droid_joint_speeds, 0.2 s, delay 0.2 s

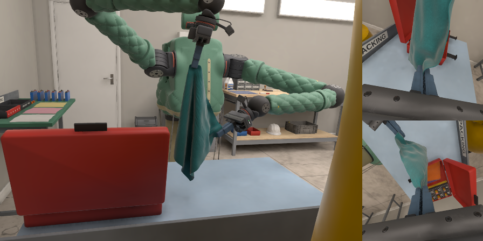R joints 125 41 -110 106 -68 98 160, 720 -195 485, -4 -20 -98, 98 -18 0, 3. L joints 74 42 -87 119 75 -26 -2, 685 -76 229, 21 -86 -47, -97 -22 -2, 2. Torso joints 759. Base. Camera 1623 -450 504, -95 23 -22, 22 97 4

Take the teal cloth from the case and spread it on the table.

[-0.03, 0.07, -0.04, 0.00, -0.05, -0.13, -0.15, 1.00, 0.32, 0.02, -0.03, -0.11, 0.43, -0.64, -0.29, 1.00, -0.001, 0.000, 0.000, 0.00]
